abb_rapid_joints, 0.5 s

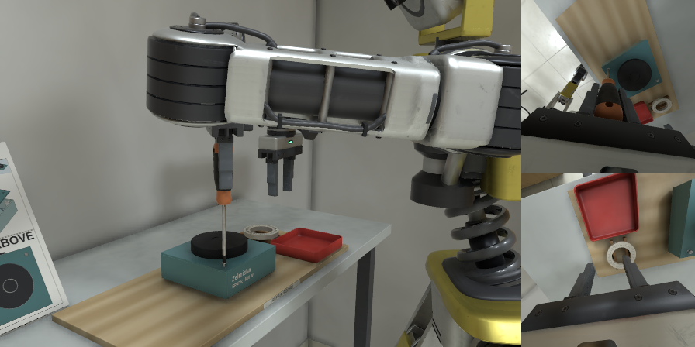R joints 105 80 -107 134 -90 87 -100, 308 -295 134, 0 0 -100, 46 89 0, 51. L joints 95 17 -80 103 97 -100 -74, 372 7 216, 0 0 -100, 32 -95 0, 33. Torso joints 413. Base. Camera 220 721 368, 13 -97 -19, -99 -13 0
T_ROB_R: MoveAbsJ [104.8,80.3,-106.6,133.6,-89.8,86.7,-100.0], vmax, fine, tool0;
T_ROB_R: g_MoveTo 50.5;
T_ROB_L: MoveAbsJ [94.7,16.7,-80.4,103.0,97.1,-99.7,-74.2], vmax, fine, tool0;
T_ROB_L: g_MoveTo 32.8;
Set_torso [412.9];
Set_base [0.0,0.0,0.0];

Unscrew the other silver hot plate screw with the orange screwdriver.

T_ROB_L: MoveAbsJ [97.7,16.8,-83.8,102.6,99.2,-96.7,-9.0], vmax, fine, tool0;
T_ROB_L: g_MoveTo 23.0;
